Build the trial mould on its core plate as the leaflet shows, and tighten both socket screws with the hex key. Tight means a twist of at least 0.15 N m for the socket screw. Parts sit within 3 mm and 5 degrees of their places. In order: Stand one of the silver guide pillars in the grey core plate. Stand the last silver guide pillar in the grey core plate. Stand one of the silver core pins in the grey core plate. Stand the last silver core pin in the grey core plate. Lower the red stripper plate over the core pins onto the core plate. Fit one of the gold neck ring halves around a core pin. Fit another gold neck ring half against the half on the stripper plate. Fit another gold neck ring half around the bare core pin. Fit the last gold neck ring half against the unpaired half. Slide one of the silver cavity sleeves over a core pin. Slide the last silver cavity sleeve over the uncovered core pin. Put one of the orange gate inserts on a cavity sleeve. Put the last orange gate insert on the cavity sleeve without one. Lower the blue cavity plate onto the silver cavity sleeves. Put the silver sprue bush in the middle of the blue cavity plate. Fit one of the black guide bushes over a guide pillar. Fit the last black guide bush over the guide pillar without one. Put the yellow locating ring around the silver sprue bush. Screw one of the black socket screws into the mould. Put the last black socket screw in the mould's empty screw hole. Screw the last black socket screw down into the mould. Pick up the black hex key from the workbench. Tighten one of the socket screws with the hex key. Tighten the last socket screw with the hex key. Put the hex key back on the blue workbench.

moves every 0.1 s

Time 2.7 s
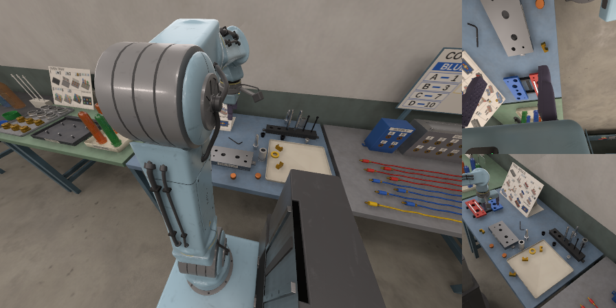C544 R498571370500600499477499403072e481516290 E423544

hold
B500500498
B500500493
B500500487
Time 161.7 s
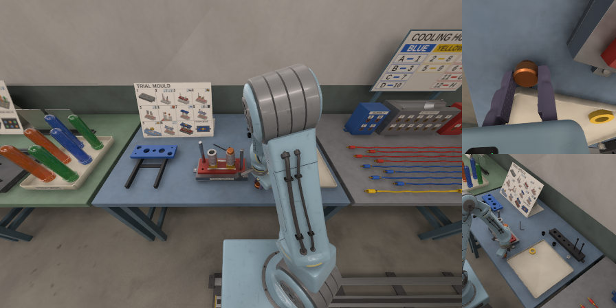C547 R527650344500600500449500586029e516529303 E500547

hold
hold
R500486500
R498469501500499500500
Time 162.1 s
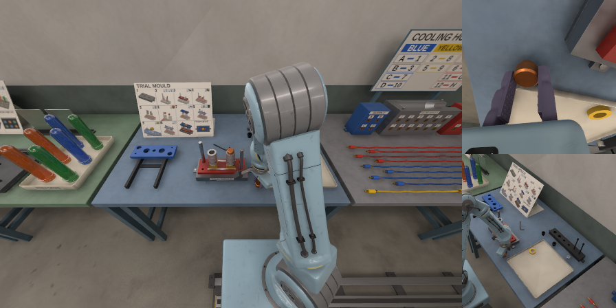C547 R527645344500600500448500586029e516528300 E500547

R494453502500497500500
R489443504500496500500
R482440506500493500500
R475443510500489500500
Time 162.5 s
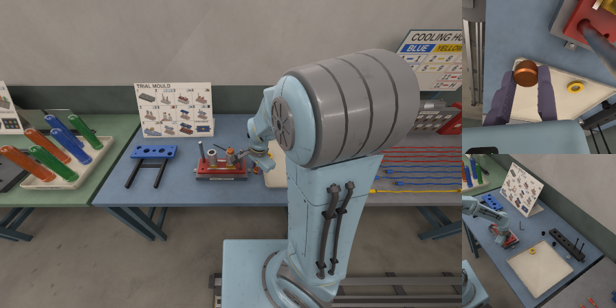C547 R521621347500600500441500581029e523520284 E500547

R466448514500486500500
R460456515500483500500
R452464518500480500500
R448474520500479500500
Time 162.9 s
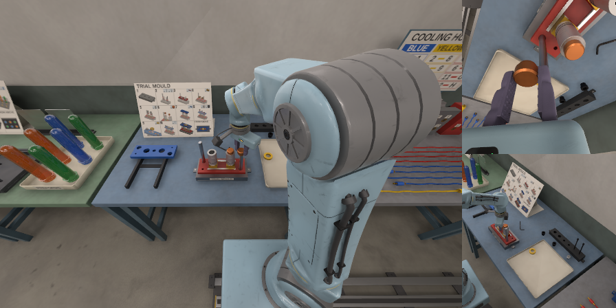C547 R503603354500600500422500563029e523519280 E500547

R445485521500478500500
R443494521500476500500e465516520
R446510520500477500500
R453523518500481501500
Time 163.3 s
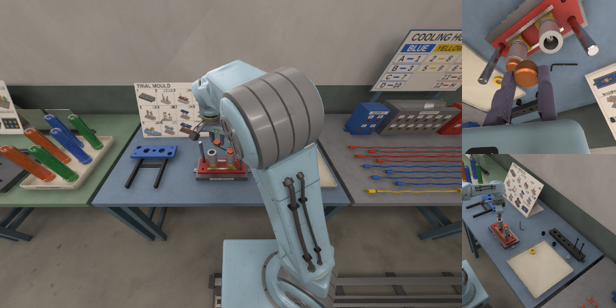C547 R479604363501600500406501533029e509526289 E500547

R471529512500488501500
R489527504
R499516501501499500500
R500506500
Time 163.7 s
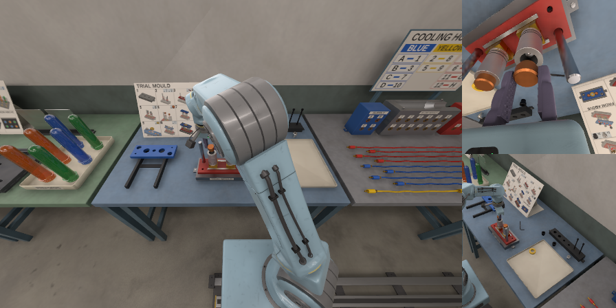C547 R474613365500600500403500526029e502531294 E500547

hold
R500500500
hold
hold
R500501500
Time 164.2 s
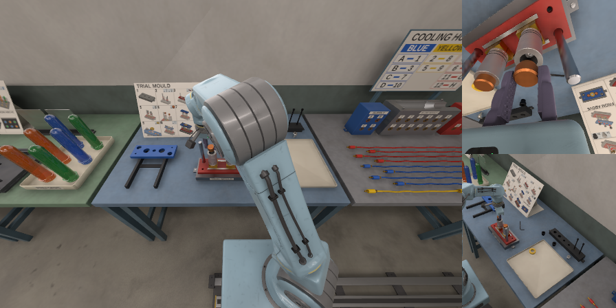C547 R474613365500600500403500526029e502531294 E500547

R500503500
R500505500
R501505500499500500500
R501505501
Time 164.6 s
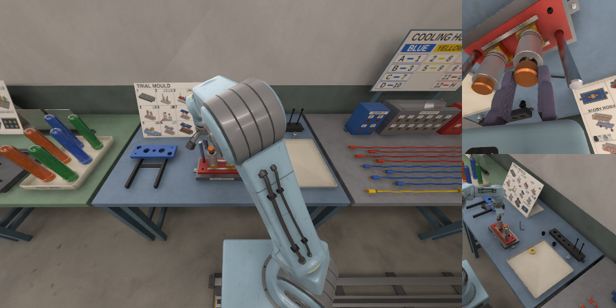C547 R474615365500600500403501526029e502531295 E500547

R500505501
R500505500
R500505500
R500506500
